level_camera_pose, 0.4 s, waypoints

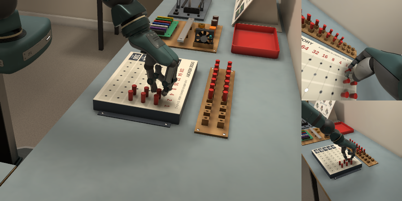R 37 391 717, 0 100 0, 83 0 -55, 4, tips 15 32 124, 16 59 125, 7 45 62. Camera 447, 2 51 86, 100 -4 0
R509598429500600500583500445004t500500500i500500500m500500500

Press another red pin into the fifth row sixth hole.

R522593432500600500583500445005i500501500m500499505
